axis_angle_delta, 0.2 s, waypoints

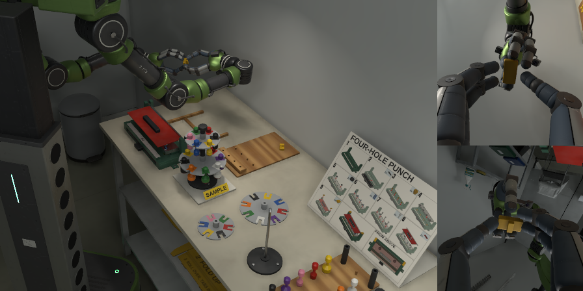R 584 -342 1074, -8 98 -19, -89 -16 -42, 28, tips 0 -25 145, 12 18 145, -12 23 146. L 584 -316 1075, -1 -98 18, 16 -18 -97, 29, tips 0 23 145, 12 -23 146, -12 -23 146. Base. Camera -1244 -863 2038, 79 17 -58, 22 -97 2

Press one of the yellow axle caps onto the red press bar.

right position: 0.0 0.1 0.0; gripper: 1.3; thumb: 0.0 0.5 -0.1; index: 0.0 0.1 0.0; middle: 0.0 -0.8 -0.2
left position: -0.1 -0.8 0.2; rotation: 0.69 0.13 -0.71 0.2; gripper: 2.7; thumb: 0.0 0.1 0.1; index: 0.0 0.0 0.1; middle: 0.0 -0.1 0.0
base: 0.0 0.0 0.0
